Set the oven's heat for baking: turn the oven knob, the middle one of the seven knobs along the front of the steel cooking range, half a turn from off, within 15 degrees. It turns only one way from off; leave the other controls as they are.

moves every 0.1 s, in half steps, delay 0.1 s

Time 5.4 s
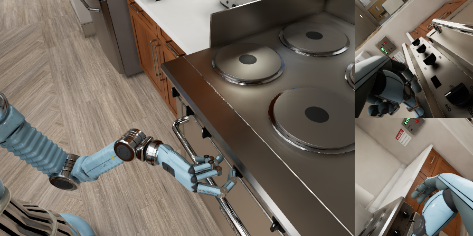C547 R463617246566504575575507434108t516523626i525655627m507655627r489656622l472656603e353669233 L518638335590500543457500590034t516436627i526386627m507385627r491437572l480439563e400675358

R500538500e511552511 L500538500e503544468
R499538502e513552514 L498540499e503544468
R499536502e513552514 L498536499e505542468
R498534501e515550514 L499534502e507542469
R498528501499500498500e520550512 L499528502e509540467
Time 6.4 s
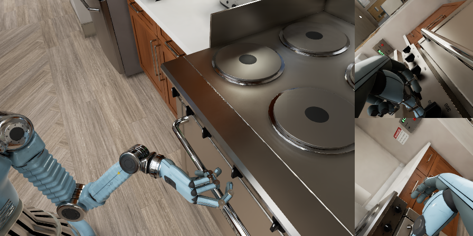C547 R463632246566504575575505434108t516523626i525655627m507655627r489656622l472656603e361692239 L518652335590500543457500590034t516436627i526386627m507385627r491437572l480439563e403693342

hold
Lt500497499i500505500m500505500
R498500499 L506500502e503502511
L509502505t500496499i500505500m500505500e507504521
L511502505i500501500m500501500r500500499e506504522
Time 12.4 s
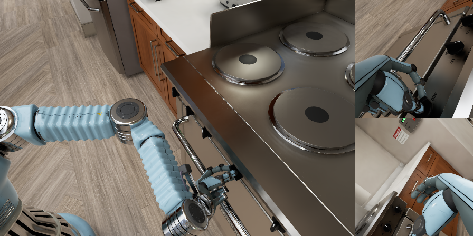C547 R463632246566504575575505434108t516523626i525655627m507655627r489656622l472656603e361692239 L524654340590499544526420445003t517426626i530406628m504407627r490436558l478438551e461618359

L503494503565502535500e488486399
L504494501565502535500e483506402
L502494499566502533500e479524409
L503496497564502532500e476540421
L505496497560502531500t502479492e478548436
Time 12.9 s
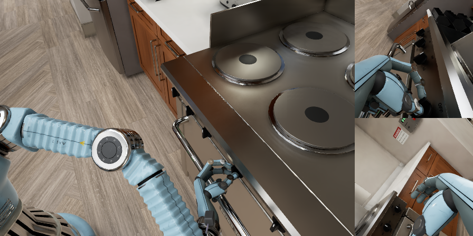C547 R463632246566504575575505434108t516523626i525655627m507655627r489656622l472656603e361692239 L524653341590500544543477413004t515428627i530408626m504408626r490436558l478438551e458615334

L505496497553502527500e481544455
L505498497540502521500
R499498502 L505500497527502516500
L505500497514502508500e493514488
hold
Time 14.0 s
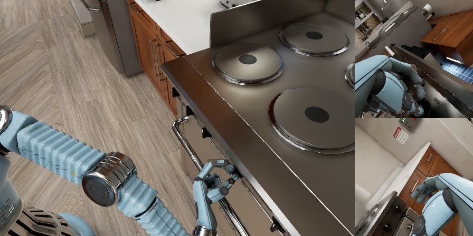C547 R463632246566504575575505434108t516523626i525655627m507655627r489656622l472656603e361692239 L524652341589499545543525413005t514430627i528408626m505408626r490436558l478438551e453624323

L483504487496502501500t501509499i501482500m499485501r500500502l500500502e494480484
L462504479483500495500t502515500i499470501m501478502r500501509l501502507e495458482
L445502474470500488500t502515499i499472501m502474501r500500507l501501505e497438487
L436500470462500481500t501511500i499482501m503479500r500500504l502501507e496428493
L436502468458500480500t500508500i497493500r500502505l502500505
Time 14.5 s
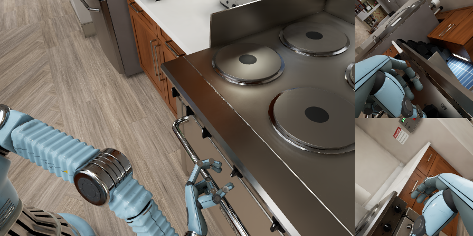C547 R463632246566504575575505434108t516523626i525655627m507655627r489656622l472656603e361692239 L517652337590500544543513411047t516445628i529379627m504385628r491437564l478439556e452615320

L440502469459498483500t500504499i497498500r500502505l501500505
L449502474465498484500t500498499r500501504
L464500482476498489500r500500503
L477500487485500494500r500499502l501500501
L487500494492500498500
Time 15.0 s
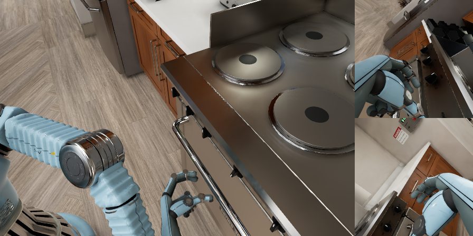C547 R463632246566504575575505434108t516523626i525655627m507655627r489656622l472656603e361691239 L502652329590499544543478412063t516451628i526372627m506373628r491438570l479439562e451600321

R498498499 L496500499
hold
hold
hold
hold
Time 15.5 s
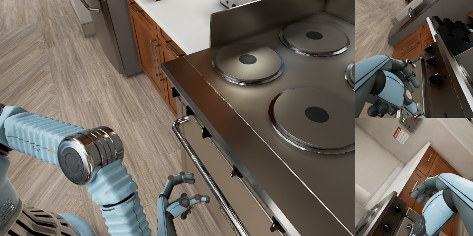C547 R463632246566504575575505434108t516523626i525655627m507655627r489656622l472656603e361691239 L501652329590500544542474413062t516451628i526372627m506373628r491437571l479439563e451599321

R500500500
hold
hold
hold
hold
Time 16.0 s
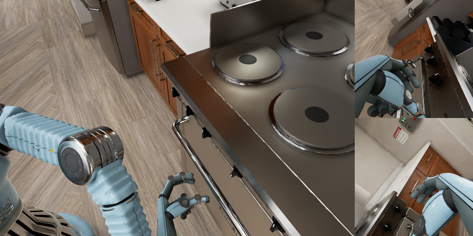C547 R463632246566504575575505434108t516523626i525655627m507655627r489656622l472656603e361691239 L501652329590500544542474413062t516451628i526372627m506373628r491437571l479439563e451599321

done
